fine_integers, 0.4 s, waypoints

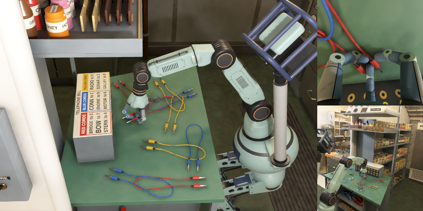R 570 79 1, 12 7 -99, 46 88 12, 16, tips 0 -11 132, 16 10 133, -16 9 133. Base. Camera 521 1277 1112, -4 -76 -65, -100 3 2
56982,7878,77,7340,29466,1474,1592,0,-1142,13249,1596,954,13309,-1552,884,13289,0,0,0

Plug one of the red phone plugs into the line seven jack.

57022,7920,-41,7338,29469,1486,0,0,-60,12364,-287,-120,11833,283,-153,11877,10,-3,0
